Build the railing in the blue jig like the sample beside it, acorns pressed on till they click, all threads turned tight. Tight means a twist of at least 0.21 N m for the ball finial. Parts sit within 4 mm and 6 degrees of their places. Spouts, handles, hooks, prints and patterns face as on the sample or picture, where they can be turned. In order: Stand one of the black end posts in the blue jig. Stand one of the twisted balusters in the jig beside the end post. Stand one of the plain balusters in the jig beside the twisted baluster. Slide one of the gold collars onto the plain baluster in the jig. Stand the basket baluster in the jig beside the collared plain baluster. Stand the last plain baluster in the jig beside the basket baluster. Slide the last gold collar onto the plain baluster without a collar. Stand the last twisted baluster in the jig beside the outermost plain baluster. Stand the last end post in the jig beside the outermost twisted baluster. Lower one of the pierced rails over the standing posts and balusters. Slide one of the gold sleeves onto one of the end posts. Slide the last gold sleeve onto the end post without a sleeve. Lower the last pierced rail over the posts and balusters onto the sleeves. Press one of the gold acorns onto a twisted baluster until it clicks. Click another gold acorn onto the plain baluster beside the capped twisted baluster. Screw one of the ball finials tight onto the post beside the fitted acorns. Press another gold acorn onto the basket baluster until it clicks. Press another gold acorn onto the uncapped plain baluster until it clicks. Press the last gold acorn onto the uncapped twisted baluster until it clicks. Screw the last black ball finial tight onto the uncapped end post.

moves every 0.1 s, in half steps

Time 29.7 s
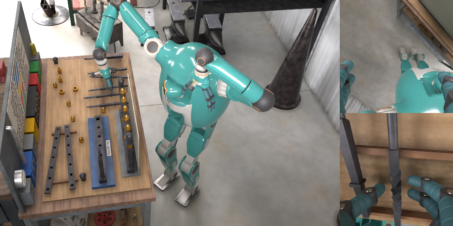C547 R443890661521598493474512596034t500474645i512525646m488525646e453784717 L552793546500600500423500564126t500575645i512426647m488426647e614769523

R498498502492502501500
hold
hold
hold
Rt500508500i500492500m500493500
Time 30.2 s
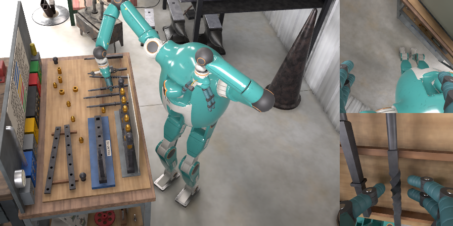C547 R442889661520597490475515596034t500474645i512525646m488525646e455783717 L552793546500600500423500564126t500575645i512426647m488426647e614769523

R498502498t500511500i500489500m500489500
Rt500511500i500489500m500489500
R500500498t500504499i500497499m500497499
Rt500518492i500486495m500486495
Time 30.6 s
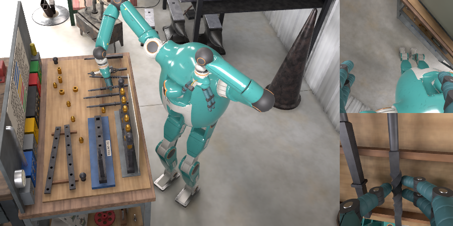C547 R442889661521597490475515596013t500485645i512515646m488515646e455783717 L552793546500600500423500564126t500575645i512426647m488426647e614769523

Rt500531481i500476488m500476488
Rt500538472i500468482m500468482
R500498500i500468482
R500490500m500468482
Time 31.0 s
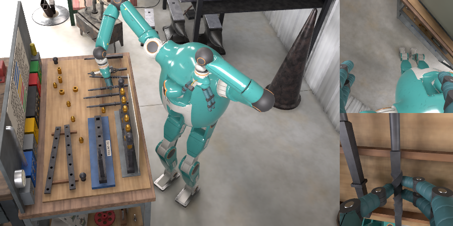C547 R442889661521597490475515596007t500489643i512513645m488513645e455783717 L552793546500600500423500564126t500575645i512426647m488426647e614769523

R500478500t500536474i500467481
R500460500m500467481
R500446500
R500444500e531488518
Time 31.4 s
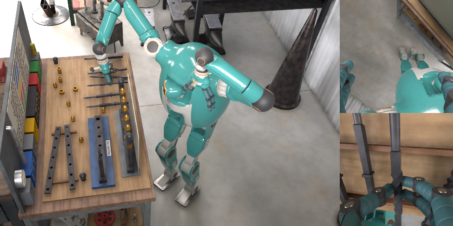C547 R442880661520597490475515596007t500489643i512513645m488513645e459780719 L552793546500600500423500564126t500575645i512426647m488426647e614769523

R500452500
R500472500
R500492500500502498500
hold
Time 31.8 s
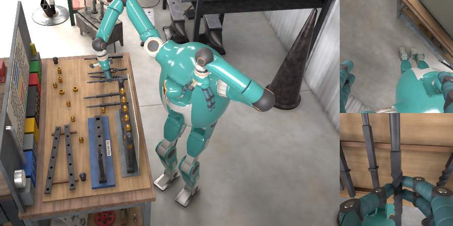C547 R442875661521597490476515596007t500489643i512513645m488513645e463779721 L552793546500600500423500564126t500575645i512426647m488426647e614769523

R500500500500500500500
R500498498
R497496492496498502500
R489492481494494504500
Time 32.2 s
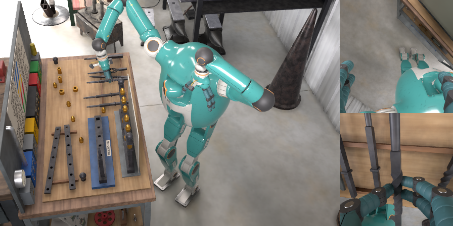C547 R442875660520597488474517595007t500489643i512513645m488513645e462779721 L552793546500600500423500564126t500575645i512426647m488426647e614769523

R481488463488490505500
R472484444481486507500
R463478429475482510500
R460476421471480512500
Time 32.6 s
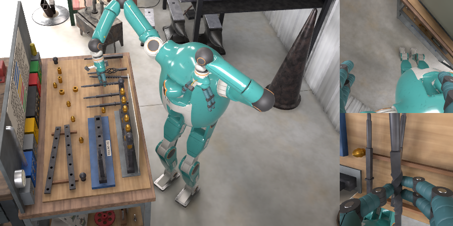C547 R435871646516596475462529588007t500489643i512513645m488513645e458782720 L552793546500600500423500564126t500575645i512426647m488426647e614769523

R458474419471480512500t500535475
R458474419471478512500
R458476419471478512500
R458476419471480512500
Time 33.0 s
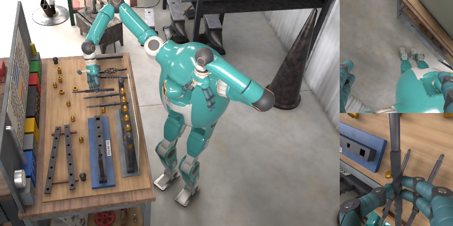C547 R426866628513590457446543573007t500489643i512513645m488513645e451787716 L552793546500600500423500564126t500575645i512426647m488426647e614769523

R458476419471480512500
R456476419471478514500
R456476419471478514500
R458476419471480512500
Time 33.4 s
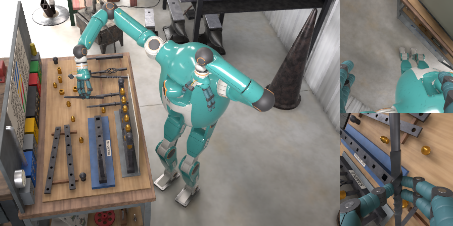C547 R416860610514580441431551552007t500489643i512513645m488513645e442792709 L552793546500600500423500564126t500575645i512426647m488426647e614769523

R460476419473480512500
R464478417473480514500
R476480414471480514500
R494484415473480516500e469524456
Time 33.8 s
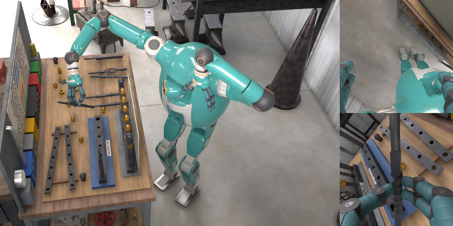C547 R410856593516569429421552533007t500489643i512513645m488513645e434799699 L552793546500600500423500564126t500575645i512426647m488426647e614769523

R514488413473482518500e477520460
R531490408472482520500e477522456
R541492409474482522500
R543492407474484522500
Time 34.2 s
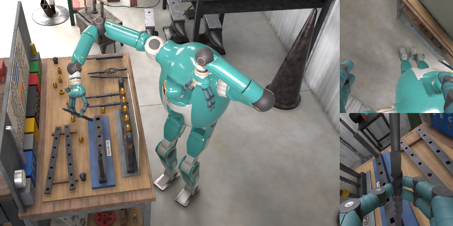C547 R416853570518554418410542509007t500489643i512513645m488513645e429804689 L552793546500600500423500564126t500575645i512426647m488426647e614769523

R545494409474484520500
R545492409472484520500
R543492409472484522500
R543494409474482522500t500535476i500467480
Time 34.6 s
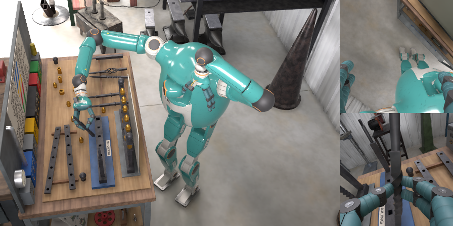C547 R426852550521540411404527490007t500489643i512513645m488513645e424813677 L552793546500600500423500564126t500575645i512426647m488426647e614769523

R543494407474482520500
R543496409474484520500
R541496411474484520500
R538498415476486520500
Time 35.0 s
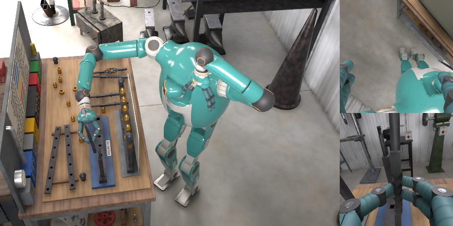C547 R435850530528526408404509474007t500489643i512513645m488513645e424827660 L552793546500600500423500564126t500575645i512426647m488426647e614769523

R531506432481488517500e515552437
R524510450485492511500
R514512473492496505500
R507512488
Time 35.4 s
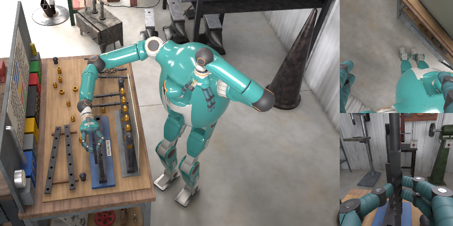C547 R440852520531520407405499468007t500489643i512513645m488513645e427837650 L552793546500600500423500564126t500575645i512426647m488426647e614769523

hold
hold
hold
R512502503500498500500
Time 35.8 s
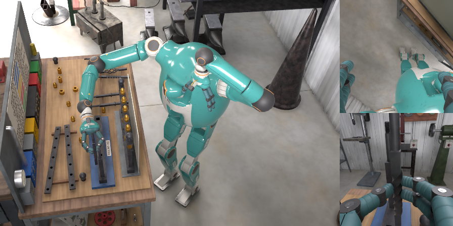C547 R440853520531520407405499468007t500489643i512513645m488513645e427838649 L552793546500600500423500564126t500575645i512426647m488426647e614769523

R522504504
R526506504500500498500
R524504504
R516506503t500534477m500467480
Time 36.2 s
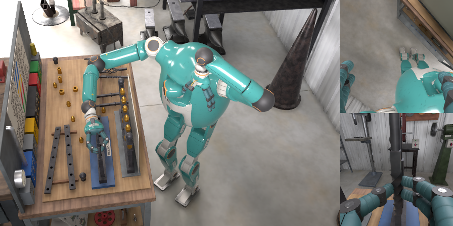C547 R445854521531520407405500468007t500489643i512513645m488513645e427838650 L552793546500600500423500564126t500575645i512426647m488426647e614769523

R504506500
R500512500
R500514500
R500516500
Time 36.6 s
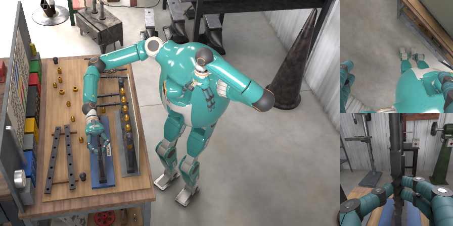C547 R445857521531520407405500468007t500489643i512512645m488513645e427839650 L552793546500600500423500564126t500575645i512426647m488426647e614769523

R500516500
R500520502
R500522502
R500518500
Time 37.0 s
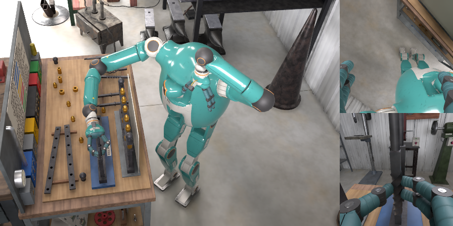C547 R445862521532520407405500468007t500489643i512512645m488513645e429843650 L552793546500600500423500564126t500575645i512426647m488426647e614769523

R500514500
R500508500
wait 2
Rt500527484i500474486m500474486
Rt500510496i500491496m500491496
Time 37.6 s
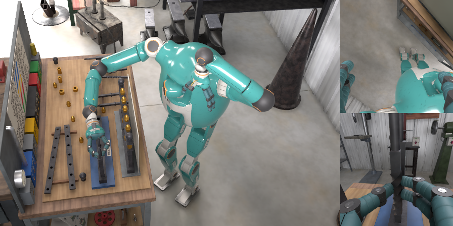C547 R445863521531519407405500468007t500489643i512513645m488513645e429845650 L552793546500600500423500564126t500575645i512426647m488426647e614769523

Rt500499500i500501500m500501500
Rt500498500i500502500m500502500
Rt500498499i500503500m500503500
hold
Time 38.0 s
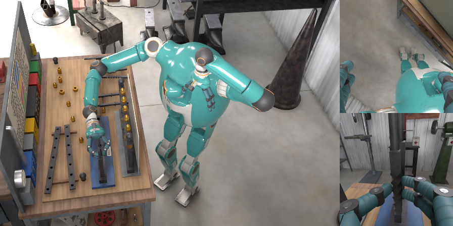C547 R445863521531519407405500468013t500485644i512515645m488515645e429845650 L552793546500600500423500564126t500575645i512426647m488426647e614769523

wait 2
Rt500498501i500501500m500501500
R500498500t500496502i500502501m500502501
Rt500495502i500503501m500503501
hold
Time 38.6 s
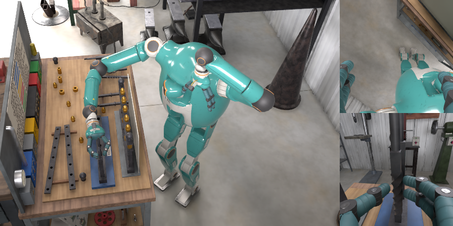C547 R445863521531520407405500468020t500481645i512518646m488519646e429845650 L552793546500600500423500564126t500575645i512426647m488426647e614769523

Rt500497501
hold
Ri500501500
Rt500495500i500505500m500505500
R498498504t500495500i500506500m500506500
R495496512
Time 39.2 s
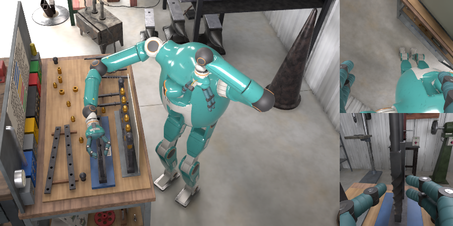C547 R445863522531520407405500468031t500475645i512523646m488524646e429845650 L552793546500600500423500564126t500575645i512426647m488426647e614769523

R492492524t500498500
R487490535502500500500
R480490549508498503500
R471490562514498505500
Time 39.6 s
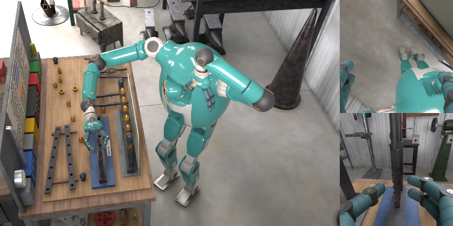C547 R442861531532524408405500467034t500474645i512525646m488525646e427841657 L552793546500600500423500564126t500575645i512426647m488426647e614769523

R465492574518500507500
R458494581524500508500
R456496583525500508500e492424560
R456496585525500508500
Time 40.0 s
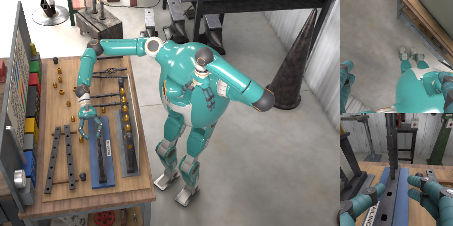C547 R433860548529541413405499468034t500474645i512525646m488525646e424826671 L552793546500600500423500564126t500575645i512426647m488426647e614769523

R458498585527500508500
R458498583527500508500
R460496575524500508500
R467498562520498507500
